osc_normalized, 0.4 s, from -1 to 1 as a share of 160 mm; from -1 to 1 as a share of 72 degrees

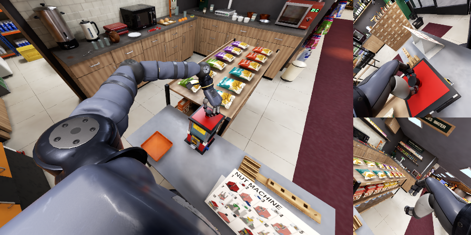R 460 -369 560, 51 24 -82, 75 34 57, 37, tips 15 20 124, 23 73 125, 6 73 126, -10 40 66, -21 39 60. L 542 187 331, 0 0 -100, 17 99 0, 23, tips 15 -28 124, 24 -66 125, 6 -66 124, -10 -43 56, -22 -41 51. Base. Head 40 52. Camera 107 49 823, 47 40 -79, 65 -76 0

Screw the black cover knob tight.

[0.000, 0.000, 0.000, 0.000, 0.000, 0.000, 0.22, 0.000, 0.000, 0.000, 0.000, 0.000, 0.000, 0.000, 0.000, 0.000, 0.000, 0.000, 0.000, 0.000, 0.000, 0.000, -0.001, 0.001, 0.006, -0.004, 0.003, -0.580, 0.83, 0.001, 0.007, 0.006, -0.001, -0.006, 0.004, -0.002, -0.006, 0.001, 0.000, 0.000, 0.000, 0.000, 0.000, 0.000, 0.000, 0.000, 0.000, 0.000, 0.000]
